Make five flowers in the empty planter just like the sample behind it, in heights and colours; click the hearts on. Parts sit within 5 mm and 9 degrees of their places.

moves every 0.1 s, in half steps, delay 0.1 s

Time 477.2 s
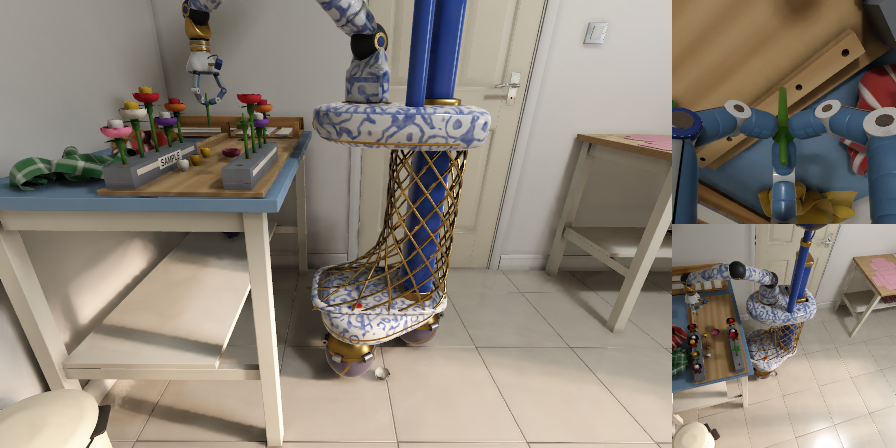C522 R400516531499600499406499465011t500486632i511506632m488507632e467420504

R546480408
R546480406e558478457
R546480408e556484459
R546478406
R546478406
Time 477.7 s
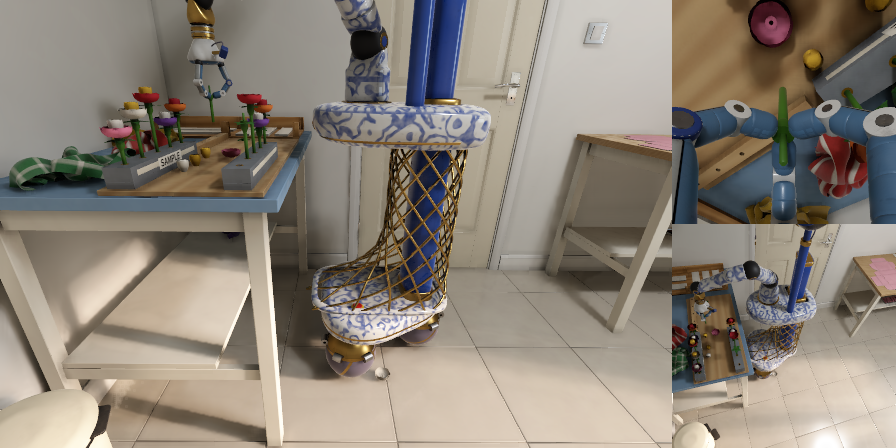C522 R412510506499600500406499465011t500486632i511506632m488507632e483412492

R546478406
R546480406
R546480410e550496474
R544480407
R544480407
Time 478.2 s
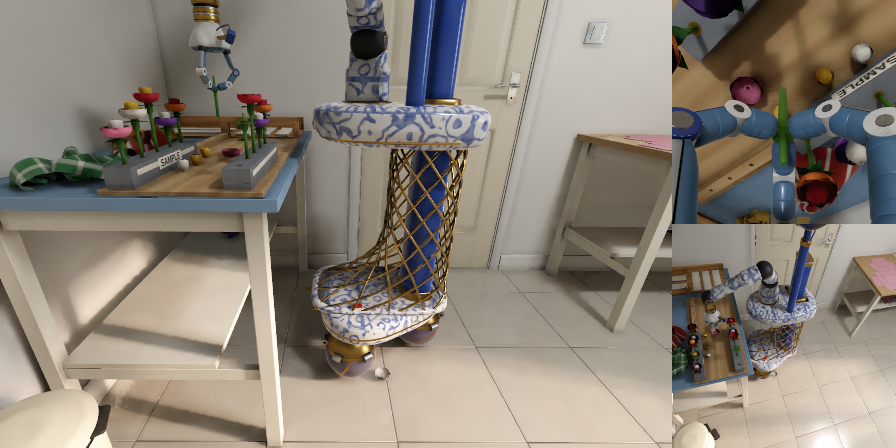C522 R425504480499600500406499465011t500486632i511506632m488507632e498409486

R546480408
R546478408
R546480408e538510479
R544480407e534514477
R546480406e530514479
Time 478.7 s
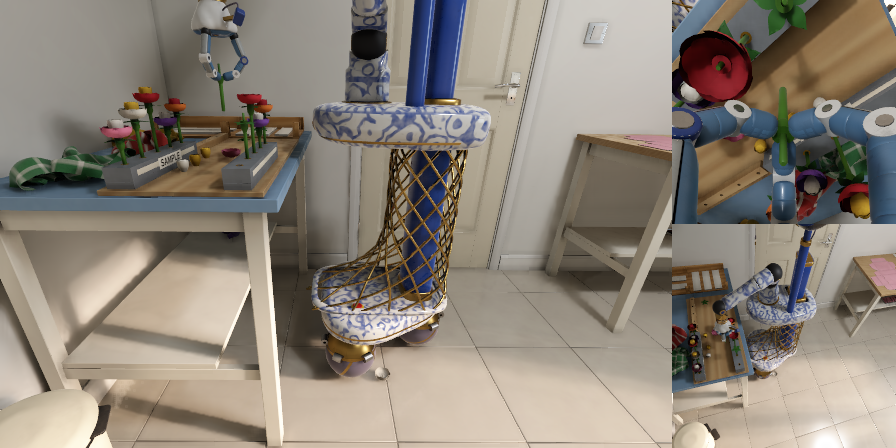C522 R437499455499600500406499465011t500486632i511506632m488507632e510410480

R546484408e526516476
R546496410e522522474
R541526417e515532469
R532556435498500500500e509538467
R519582462
